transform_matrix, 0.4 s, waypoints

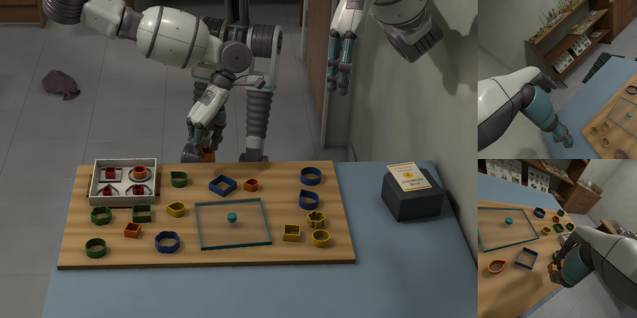R 522 85 881, 1 0 -100, 85 -52 1, 14, tips 21 34 153, 23 82 155, 9 55 81. L 714 442 1279, 0 0 -100, -100 0 0, 119, tips 21 13 152, 30 -130 154, 6 -130 154. Base. Camera 2160 613 2077, -79 -21 -58, -27 96 1
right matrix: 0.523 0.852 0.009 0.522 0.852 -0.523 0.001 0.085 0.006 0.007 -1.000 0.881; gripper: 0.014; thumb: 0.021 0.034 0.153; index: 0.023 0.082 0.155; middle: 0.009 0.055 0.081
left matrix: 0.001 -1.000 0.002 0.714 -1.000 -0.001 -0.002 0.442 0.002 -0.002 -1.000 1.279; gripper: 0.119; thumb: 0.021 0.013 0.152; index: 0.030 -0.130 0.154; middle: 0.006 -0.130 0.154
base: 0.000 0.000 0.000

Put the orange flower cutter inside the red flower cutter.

right matrix: 0.675 0.738 0.004 0.637 0.738 -0.675 -0.007 -0.038 -0.003 0.008 -1.000 0.882; gripper: 0.000; thumb: 0.022 0.040 0.152; index: 0.024 0.076 0.154
left matrix: 0.001 -1.000 0.001 0.714 -1.000 -0.001 -0.001 0.441 0.001 -0.001 -1.000 1.279
